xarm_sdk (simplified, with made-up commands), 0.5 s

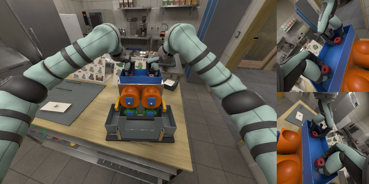R 575 -48 323, 0 -1 -100, 73 68 -1, 11, tips 11 22 105, 13 55 106, 6 37 56. L 575 61 323, -1 0 -100, -89 46 1, 11, tips 14 -23 104, 12 -57 105, 6 -37 55. Base. Camera 157 3 552, 78 3 -63, 3 -100 0
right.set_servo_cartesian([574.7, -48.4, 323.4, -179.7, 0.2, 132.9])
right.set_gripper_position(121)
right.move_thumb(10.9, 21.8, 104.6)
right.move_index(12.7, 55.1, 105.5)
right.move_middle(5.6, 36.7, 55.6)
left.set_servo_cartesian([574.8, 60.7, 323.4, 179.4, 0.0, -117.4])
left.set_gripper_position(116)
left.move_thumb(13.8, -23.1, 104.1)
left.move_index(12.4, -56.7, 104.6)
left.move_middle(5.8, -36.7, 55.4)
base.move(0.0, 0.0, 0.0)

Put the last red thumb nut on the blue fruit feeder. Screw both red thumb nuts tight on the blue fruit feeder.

right.set_servo_cartesian([573.4, -48.2, 323.5, -179.7, 0.0, 71.7])
right.set_gripper_position(0)
right.move_thumb(15.0, 34.1, 101.6)
right.move_index(14.4, 43.2, 102.1)
right.move_middle(5.6, 37.7, 52.9)
left.set_servo_cartesian([575.5, 60.8, 323.3, 179.9, -0.3, -178.5])
left.set_gripper_position(0)
left.move_thumb(13.6, -33.1, 101.4)
left.move_index(14.0, -46.6, 101.9)
left.move_middle(5.8, -37.7, 52.8)
base.move(-0.1, -0.1, 0.0)
